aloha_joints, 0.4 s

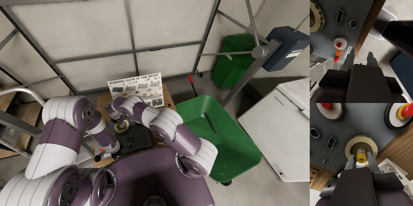R joints -40 63 29 46 0 43 -97, 451 137 82, 0 0 -100, 68 73 0, 37. L joints -14 -2 71 115 0 -5 -62, 226 149 136, 0 0 -100, -97 -25 0, 40. Torso joints 887. Base. Camera 13 -17 893, 56 -15 -82, -25 -97 0
[-0.245, -0.029, 1.238, 2.014, 0.001, -0.086, -1.074, 0.43, -0.695, 1.100, 0.503, 0.796, 0.002, 0.744, -1.697, 0.39, 0.887, 0.000, 0.000, 0.000]

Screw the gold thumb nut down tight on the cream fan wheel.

[-0.245, -0.029, 1.238, 2.014, 0.001, -0.086, -1.074, 0.43, -0.696, 1.108, 0.491, 0.797, -0.004, 0.750, -2.566, 0.39, 0.887, 0.000, 0.000, 0.000]
